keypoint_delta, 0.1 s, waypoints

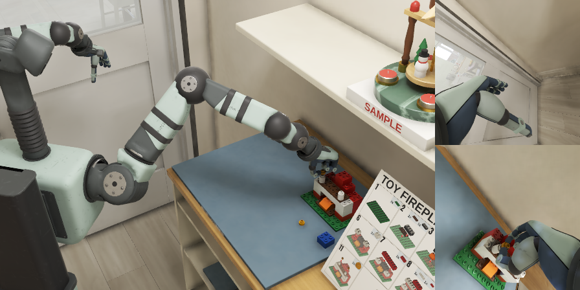R 238 954 1103, 6 100 -1, 88 -5 47, 5, tips 15 26 90, 15 50 91, 5 37 55, -9 36 48. L -417 829 1498, 0 100 0, -28 0 -96, 81, tips 13 10 103, 18 -89 104, 3 -89 105, -11 -90 102. Base. Camera 1063, -3 61 80, 100 5 0

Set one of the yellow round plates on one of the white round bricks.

R494501502516499497508498493t500503499i501496498m500500500r500500500 L500500501500501499500501499 B500500500
